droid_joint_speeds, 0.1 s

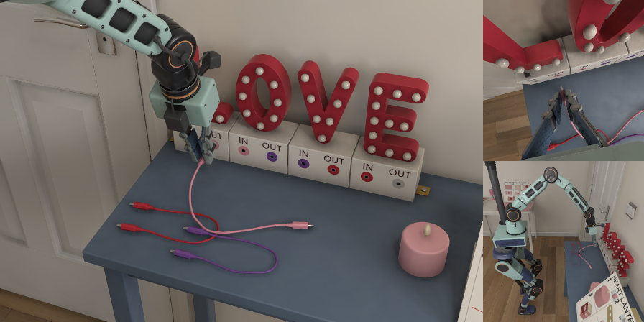R joints -8 45 -24 94 35 30 -29, 642 -96 59, 31 -4 -95, -12 -99 0, 11. Torso joints 335. Camera -287 -421 817, 75 20 -62, 24 -97 -3

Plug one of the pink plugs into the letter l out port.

[0.06, -0.02, 0.07, 0.03, 0.07, -0.08, -0.04, 1.00, 0.000]
